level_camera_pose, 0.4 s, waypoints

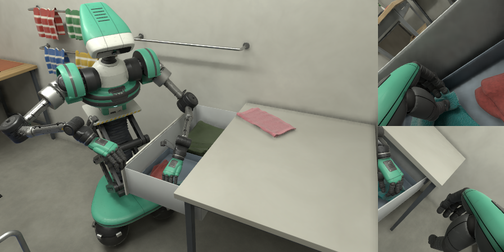R -316 694 912, 17 99 -4, 95 -17 -25, 43, tips 15 18 125, 21 76 126, 4 75 125, -13 76 122, -27 78 109. L -128 917 1026, -8 99 -15, 45 17 88, 10, tips 15 -35 124, 21 -60 126, 4 -60 125, -13 -60 122, -27 -61 110. Base. Camera 976, -2 50 87, 100 4 0
R421674478517599496595483475043t500500500i500500500m500500500r500500500l500500500 L468729506492599485545517588010t500500500i500500500m500500500r500500500l500500500 B500500500

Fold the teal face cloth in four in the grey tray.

Rl500499500 L468729507492599485545517588035t500513500i500489500m500489500r500489500l500487500
